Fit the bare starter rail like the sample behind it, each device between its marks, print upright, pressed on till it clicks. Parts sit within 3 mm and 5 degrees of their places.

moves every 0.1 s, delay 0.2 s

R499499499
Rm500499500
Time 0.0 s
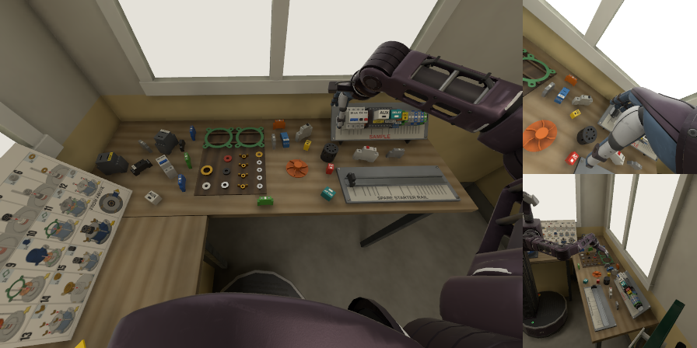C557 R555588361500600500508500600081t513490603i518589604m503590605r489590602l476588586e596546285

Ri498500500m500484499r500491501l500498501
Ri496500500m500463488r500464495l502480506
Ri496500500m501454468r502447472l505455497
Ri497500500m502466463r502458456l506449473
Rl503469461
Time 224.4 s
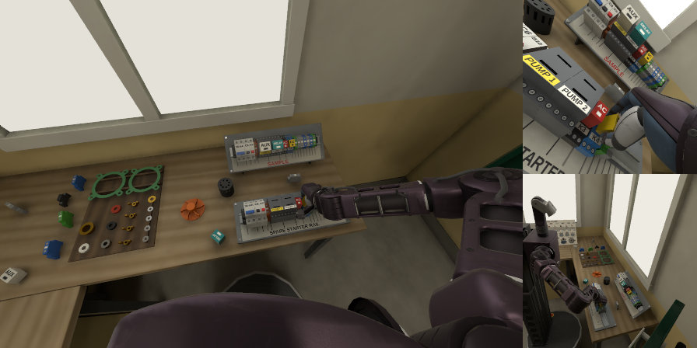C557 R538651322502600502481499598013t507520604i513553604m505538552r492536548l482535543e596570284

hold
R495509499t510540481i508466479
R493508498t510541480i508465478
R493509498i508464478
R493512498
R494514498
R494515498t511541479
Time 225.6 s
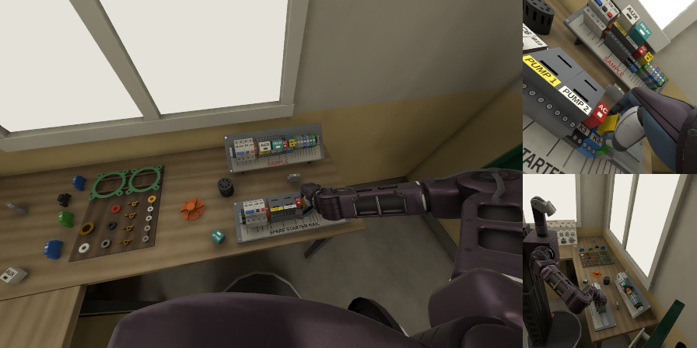C557 R537652322502600502481498598013t506520603i513552604m505538551r492536548l482535543e595571284

R491510497
R491512498
R492514498
R492516498
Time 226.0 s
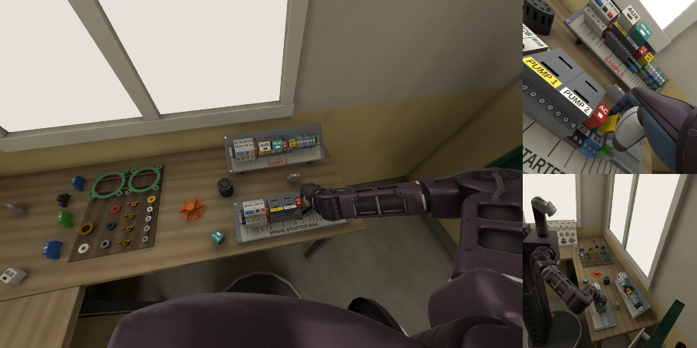C557 R537651322503600502482499598013t505520603i513552604m505538552r492536548l482535543e594570284

hold
hold
R496513499
R499510500
R499507500
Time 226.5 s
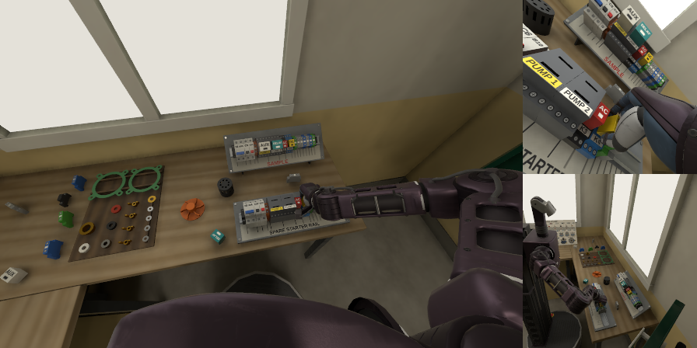C557 R537652322503600502482498598013t505519603i513551604m505538551r492536548l482535543e594571285

R498504500
R497502500e500498501
R497500500e500497501
R497499500e500497501
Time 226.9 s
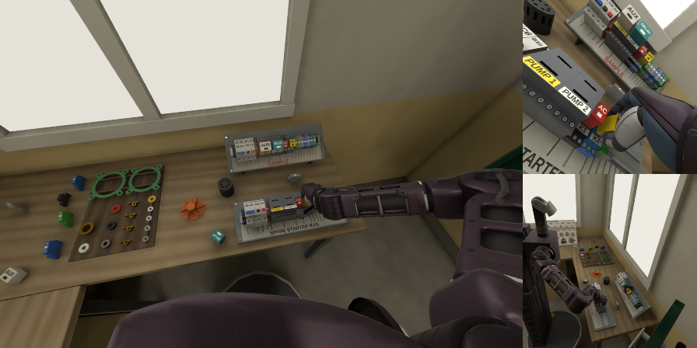C557 R538651322502600501481499598013t506520603i513552604m505538552r492536548l482535543e596570283

R497498500
hold
hold
R497498500
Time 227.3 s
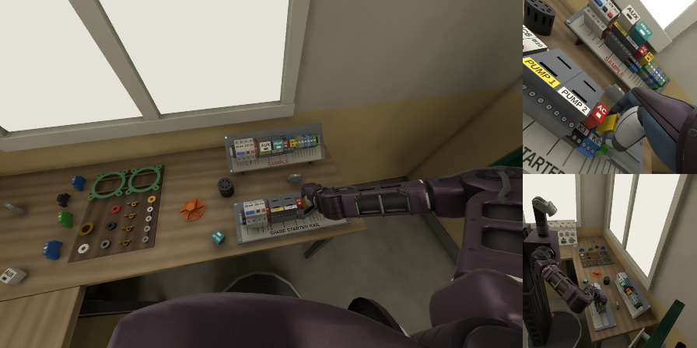C557 R538651321502600500481500598012t507520603i513552604m505538552r492536548l482535543e596569283

hold
hold
R498503500t509539482i507466479
R499507500t509537483i507467480
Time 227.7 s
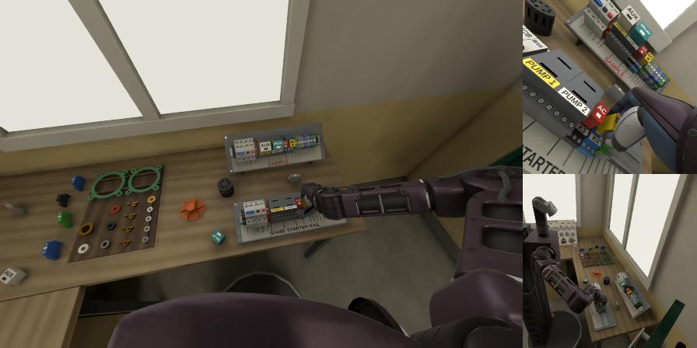C557 R538651321502600500481500598012t507520603i513552605m505538552r492536548l482535543e596569283

R499509500t509536484i506468481
R499511500t509536485i506468482
R499512499t510536485i506469483
R499513499t510535485
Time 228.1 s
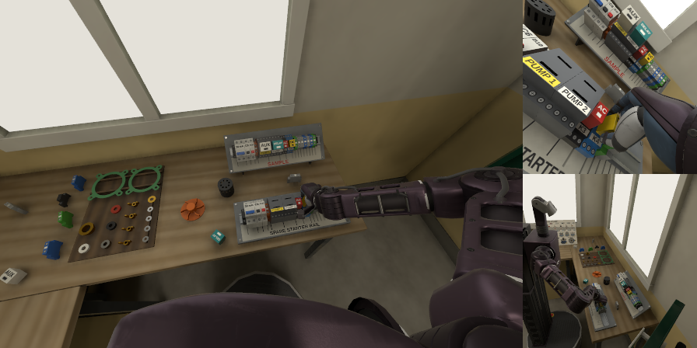C557 R538651322502600501481499598012t506520603i513552604m505538552r492536548l482535543e596569283

hold
R499513499t510535486i506470484
hold
R499513499
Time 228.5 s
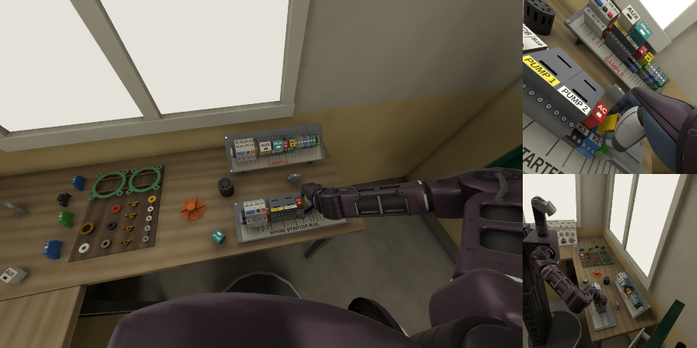C557 R538651322502600502481499598013t507519603i513552604m505538552r492536548l482535543e596570284

hold
R499511499
R499506499
R498503499
R498502499
R498501499
hold
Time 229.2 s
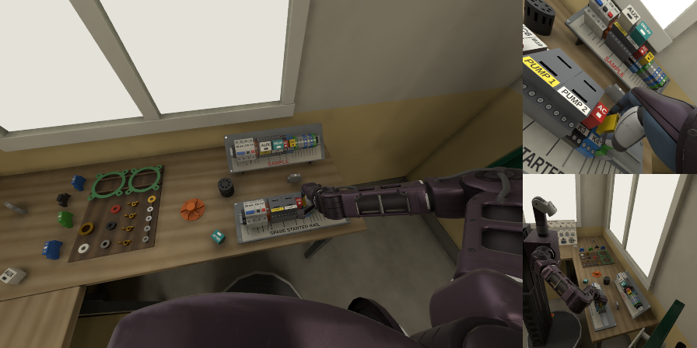C557 R538651321502600501481500598013t507519603i513552604m505538552r492536548l482535543e596569283

hold
R498500499
R498498499
R498497499
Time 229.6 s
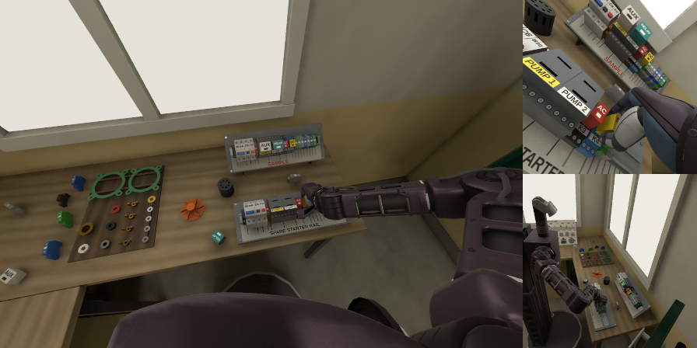C557 R538651321502600501480500598013t507520603i513552604m505538552r492536548l482535543e596569283

R498496499
R499495499t508534486
R499495500
R499495500
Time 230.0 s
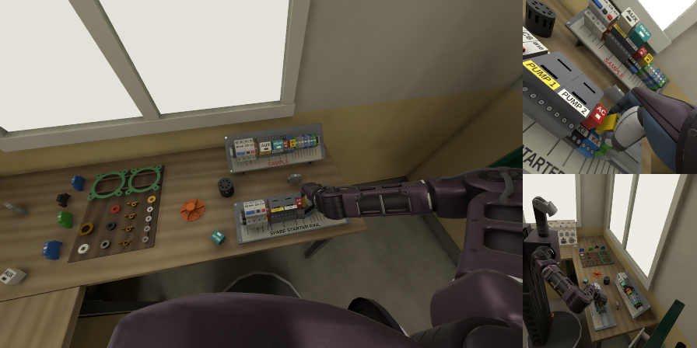C557 R538650321502600501480500598013t508520604i513552605m505538552r492536548l482535543e597569282

R499495500
R499496500
R499497500
hold
